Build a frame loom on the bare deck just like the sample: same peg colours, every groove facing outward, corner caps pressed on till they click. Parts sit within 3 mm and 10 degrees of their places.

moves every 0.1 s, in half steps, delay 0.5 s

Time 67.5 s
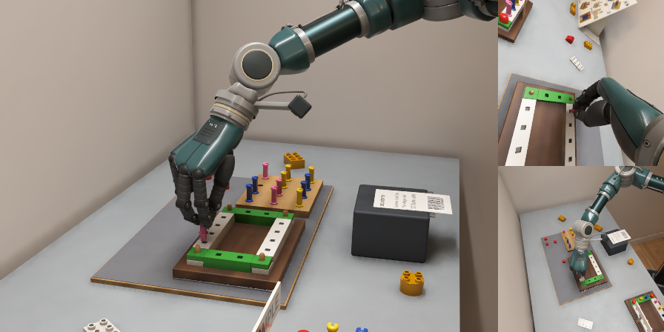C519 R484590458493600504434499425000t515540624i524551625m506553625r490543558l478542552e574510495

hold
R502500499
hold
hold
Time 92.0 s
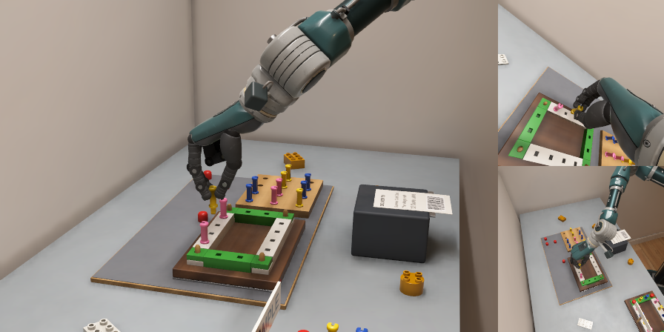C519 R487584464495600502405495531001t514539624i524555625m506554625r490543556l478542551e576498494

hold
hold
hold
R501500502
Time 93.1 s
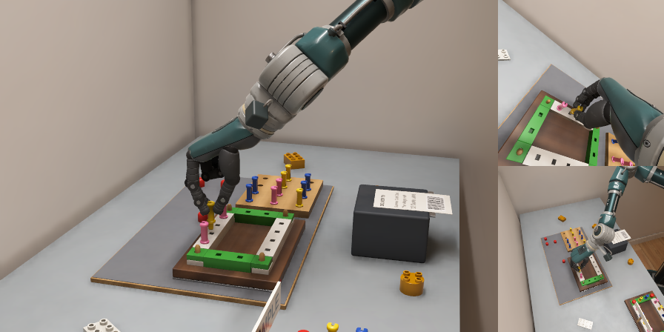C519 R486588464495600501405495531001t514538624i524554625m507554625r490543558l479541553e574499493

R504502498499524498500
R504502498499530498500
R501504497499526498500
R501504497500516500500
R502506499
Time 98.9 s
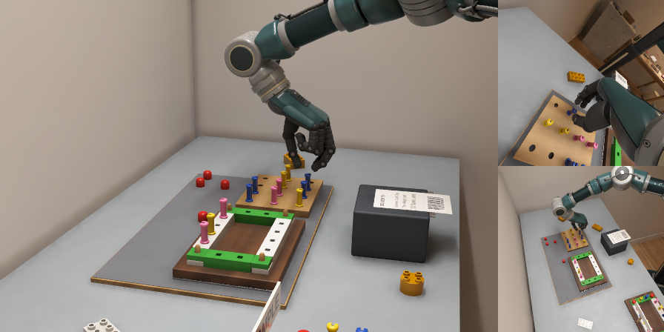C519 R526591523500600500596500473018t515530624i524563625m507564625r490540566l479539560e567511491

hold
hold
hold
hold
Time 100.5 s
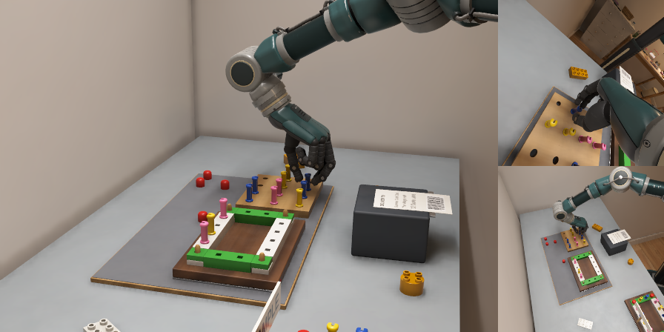C519 R527598522500600500596500470014t515532624i524561625m507561625r490540566l479539560e564513490

Rt500505498i499499499m499499499r500500499l500500499
Rt501510497i499497499m499497498r500500497l500500497
Rt501509497i500496499l501500497
R503488497i499494499r500500497
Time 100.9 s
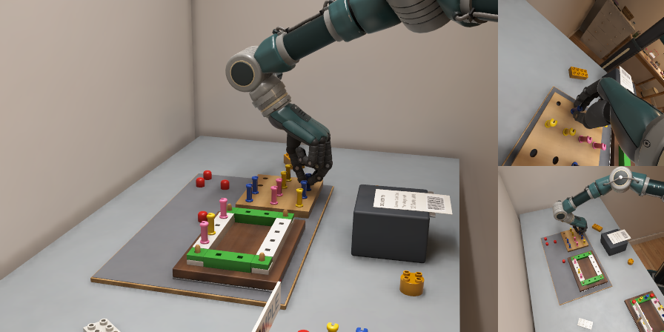C519 R527598522500600500596500471005t515537625i524557625m507555625r490540566l479539560e564513490

R503472497t501503499i499494498r500500497l501501497
R504452498e503484503
R503432497m500499500r500500497l500500498e504466500
R499428492500492500500t502504499i499496499r500501498l500501498e503460497
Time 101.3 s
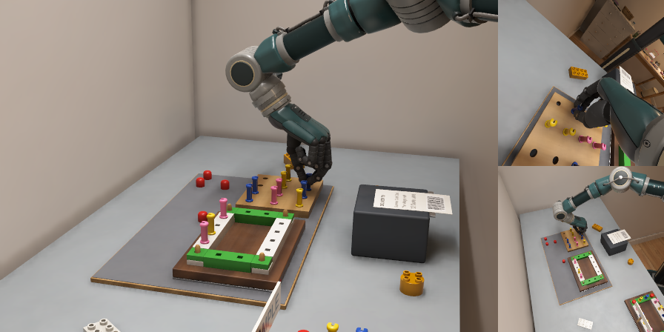C519 R527598522500600500596500471001t515539624i524558626m506554625r490540564l479539558e564513490

R490440482500474500500e503468497
R481464469500450500500t502505499r500501499l500501499e497470493
R471484456501426502500t502506498i499495498r500501499e496468491
R464496446501408502500r499501498l500500499e498478494
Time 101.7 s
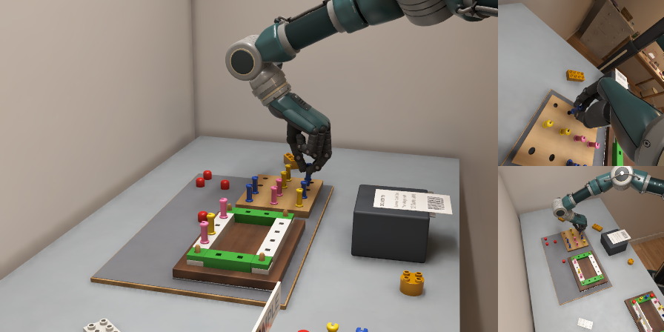C519 R527591522500600500596500470000t514539624i524556625m506553624r490540561l479540555e566511491

R458498440501398502500t502507498m500499499l500501498e503484497
R455498439501396502500i499494498m500498499r500501498
R458498440503396501500t503507498
R459500439503396501500m500499500r500501499
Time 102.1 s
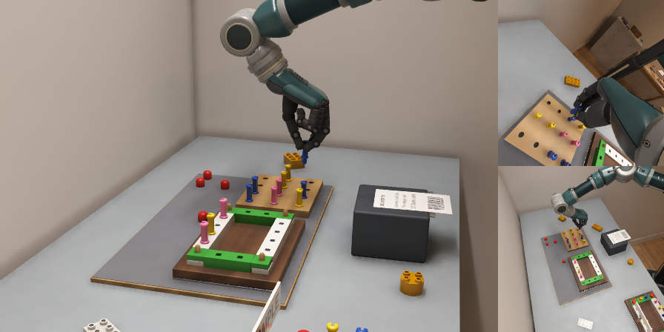C519 R524581518500600500600500494000t514539624i524556626m506553625r490541559l479541553e568502491

R458500440501394502500
R458500440501394502500
R458498440503396503500
R459498439503396503500
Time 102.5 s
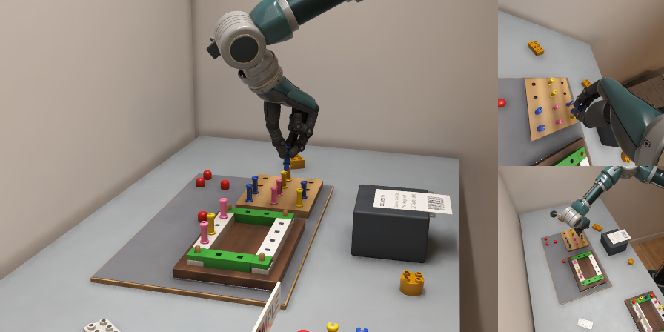C519 R515581506499600500579501562000t514540624i524556625m506552624r490542557l478542551e569496490

R458498440503396501500
R458500442503396501500
R458500442503396501500
R461500443503398501500
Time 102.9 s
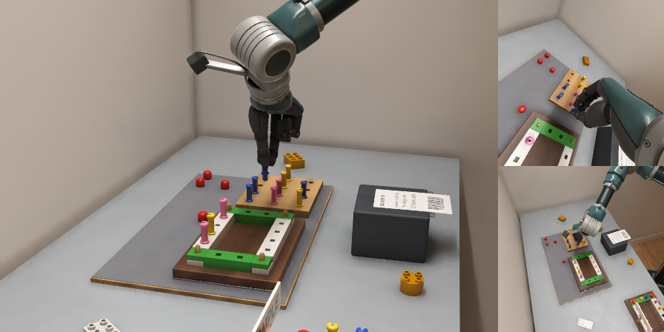C519 R506581494498600500515500599000t514540624i524556625m506552625r490543556l478542551e572492490

R464500450503408503500
R472506460501426502500t504506498i498493497
R481520475501454502500
R491532489499476503500
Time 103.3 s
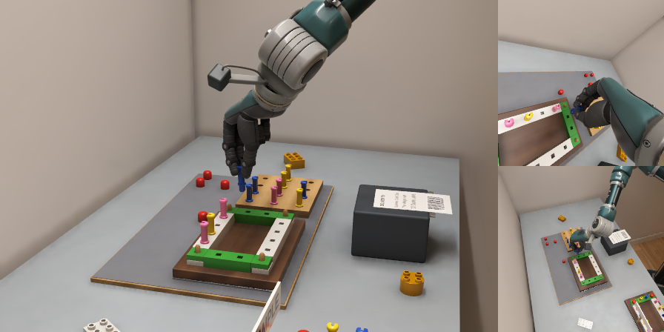C519 R496581482497600501444497583000t514540624i524556625m506552625r490543556l478542551e575488490

R497536497t503505499i498494498
R500528500t503504499i499495498m500501500
R502516499r500500501l500499501
hold
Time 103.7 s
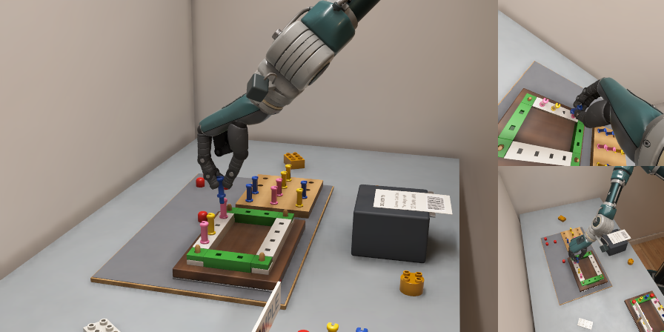C519 R489582472496600502406495534000t514540624i524556625m506552625r490543556l478542551e576486490

Rt502503499i499497499r500499502l501499502
Rr500499502
Rr500499502l501500502
hold
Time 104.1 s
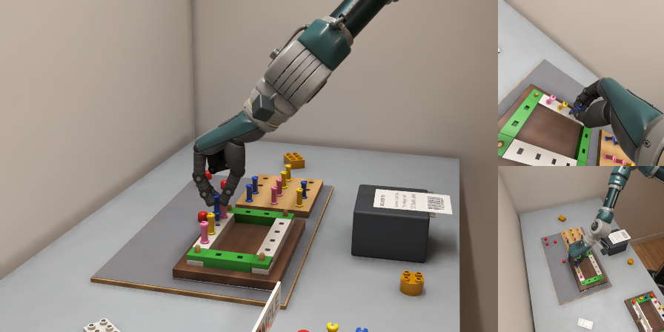C519 R488588471495600501405495530000t515539624i524556625m506552625r490543556l478542551e574489490

R501498502
hold
R501498502
hold
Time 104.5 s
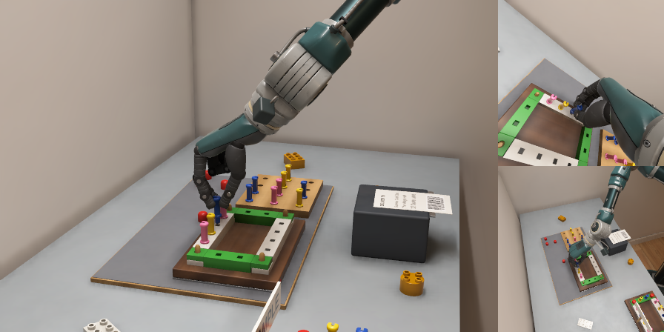C519 R488589471495600501405495531001t515539624i524556625m506553625r490542559l479541553e574490490

hold
hold
R504500498500508500500
R504500498500518500500
R504500498499530503500
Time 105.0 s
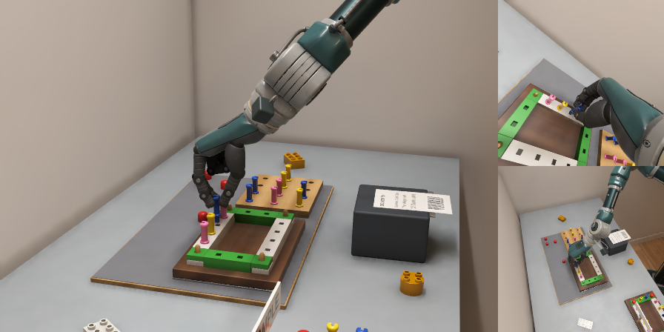C519 R488589472495600501405495531001t515539624i524556625m506553625r490542560l479541554e574490490

R504502498499536503500
R504502498499538503500
R504502498499538503500
R504502498499530503500
R504504498501516502500
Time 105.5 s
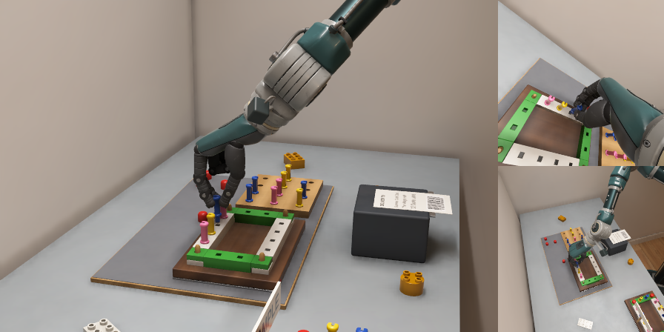C519 R488589472495600501408495538001t515539624i524556625m506553625r490542560l479541554e574491490

R504506498501506502500
R504508498500502500500
R502510499
R502510499
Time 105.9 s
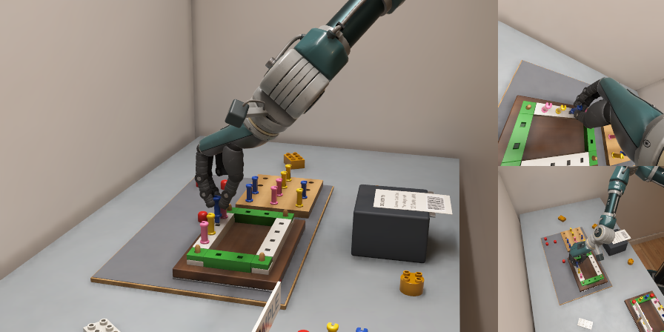C519 R489589472493600501421494562001t515539624i524556625m506553625r490542560l479541554e571494490

R502512499
R502510499
R502506499
hold
